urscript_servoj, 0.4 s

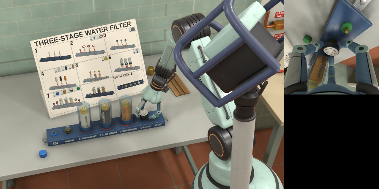R joints 47 33 115 51 34 147, 366 -281 63, 30 20 -93, -53 85 1, 50, tips 0 -33 146, 29 16 147, -29 16 147. Torso joints 290. Base. Camera -3 930 1266, 22 -72 -65, -95 -30 1
servoj([0.8142, 0.5824, 1.9998, 0.8882, 0.5936, 2.5689])
rq_move(165)
set_thumb([0.000, -0.033, 0.146])
set_index([0.029, 0.016, 0.147])
set_middle([-0.029, 0.016, 0.147])
set_torso([0.290])
set_base([0.000, 0.000, 0.0000])

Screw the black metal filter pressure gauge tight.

servoj([0.8193, 0.5803, 2.0025, 0.9018, 0.6007, 1.6698])
rq_move(155)
set_thumb([0.000, -0.036, 0.147])
set_index([0.031, 0.018, 0.147])
set_middle([-0.032, 0.018, 0.146])
set_base([0.000, 0.000, -0.0002])
